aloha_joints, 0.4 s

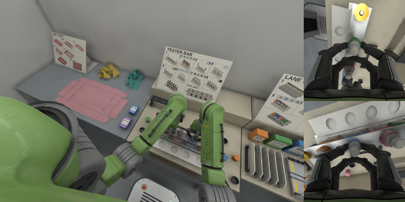R joints -17 -8 42 79 119 149 58, 462 -85 141, 0 0 -100, 21 98 0, 25, tips 19 -19 146, 18 21 146, -18 5 141, -18 -4 141. L joints -20 -15 54 71 57 -143 -94, 448 60 143, 0 0 -100, 99 17 0, 24, tips 21 20 146, 18 -21 147, -18 -3 140, -18 6 141. Torso joints 805. Base. Camera 103 29 844, 55 24 -80, 40 -92 0
[-0.357, -0.256, 0.941, 1.248, 0.986, -2.499, -1.633, 0.19, 0.021, 0.020, 0.146, 0.018, -0.021, 0.147, -0.018, -0.003, 0.140, -0.018, 0.006, 0.141, -0.291, -0.135, 0.729, 1.385, 2.071, 2.606, 1.006, 0.20, 0.019, -0.019, 0.146, 0.018, 0.021, 0.146, -0.018, 0.005, 0.141, -0.018, -0.004, 0.141, 0.805, 0.000, 0.000, 0.000]

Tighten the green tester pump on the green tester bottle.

[-0.357, -0.259, 0.928, 1.270, 1.001, -2.516, -1.739, 0.08, 0.018, -0.018, 0.124, 0.018, 0.030, 0.112, -0.018, 0.028, 0.117, -0.018, -0.026, 0.118, -0.293, -0.138, 0.734, 1.384, 2.070, 2.610, 1.000, 0.08, 0.019, 0.017, 0.125, 0.017, -0.029, 0.113, -0.018, -0.028, 0.117, -0.018, 0.028, 0.117, 0.805, 0.000, 0.000, 0.000]
